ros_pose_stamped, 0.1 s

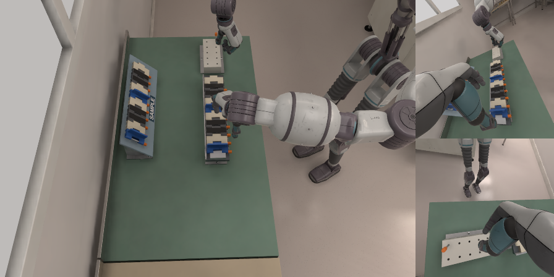R 592 -331 132, 22 -46 -86, -47 72 -51, 9, tips 22 37 153, 23 79 155, 9 55 93. L 801 126 270, 0 0 -100, 3 100 0, 94, tips 21 0 153, 30 -115 155, 6 -115 155. Base. Camera 1166 728 1282, -23 -47 -85, -91 42 1
right_pose: {position: {x: 0.5917, y: -0.3309, z: 0.1320}, orientation: {x: -0.265, y: 0.927, z: -0.262, w: 0.044}}
right_gripper: {position: 0.0092}
right_thumb: {thumb_x: 0.0216, thumb_y: 0.0374, thumb_z: 0.1531}
right_index: {index_x: 0.0232, index_y: 0.0793, index_z: 0.1551}
right_middle: {middle_x: 0.0086, middle_y: 0.0546, middle_z: 0.0928}
left_pose: {position: {x: 0.8011, y: 0.1259, z: 0.2701}, orientation: {x: 0.014, y: 1.000, z: 0.000, w: 0.002}}
left_gripper: {position: 0.0943}
left_thumb: {thumb_x: 0.0214, thumb_y: -0.0001, thumb_z: 0.1531}
left_index: {index_x: 0.0295, index_y: -0.1148, index_z: 0.1547}
left_middle: {middle_x: 0.0055, middle_y: -0.1149, middle_z: 0.1546}
base: {forward: 0.0000, left: 0.0000, turn_left: 0.000}

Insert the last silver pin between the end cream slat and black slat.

right_pose: {position: {x: 0.5854, y: -0.3632, z: 0.1348}, orientation: {x: -0.224, y: 0.954, z: -0.196, w: 0.023}}
right_gripper: {position: 0.0096}
right_thumb: {thumb_x: 0.0216, thumb_y: 0.0370, thumb_z: 0.1531}
right_index: {index_x: 0.0231, index_y: 0.0792, index_z: 0.1551}
right_middle: {middle_x: 0.0085, middle_y: 0.0545, middle_z: 0.0928}
left_pose: {position: {x: 0.8006, y: 0.1260, z: 0.2683}, orientation: {x: 0.013, y: 1.000, z: 0.000, w: 0.000}}
left_gripper: {position: 0.0946}
left_thumb: {thumb_x: 0.0215, thumb_y: -0.0001, thumb_z: 0.1530}
left_middle: {middle_x: 0.0056, middle_y: -0.1155, middle_z: 0.1546}
